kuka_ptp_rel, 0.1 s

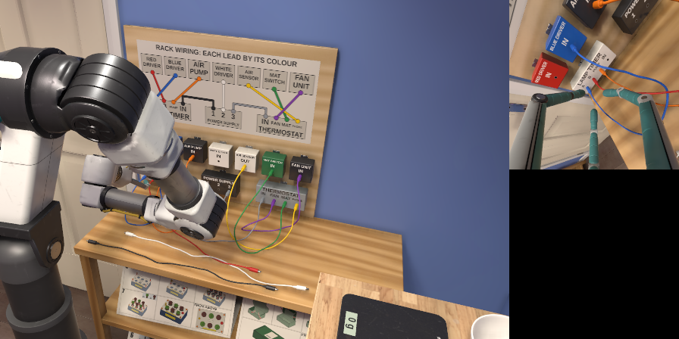R joints 29 17 -79 93 -24 -71 -95, 602 46 894, 82 3 -57, -56 -2 -82, 41, tips 0 -27 200, 24 13 199, -24 13 199. Torso joints 514. Base. Camera -521 -508 1629, 86 12 -50, 17 -99 4

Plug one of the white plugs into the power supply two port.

PTP_REL {A1 0.87, A2 3.26, A3 -1.37, A4 4.50, A5 2.01, A6 1.75, A7 -2.82}
GRIP(41.0)
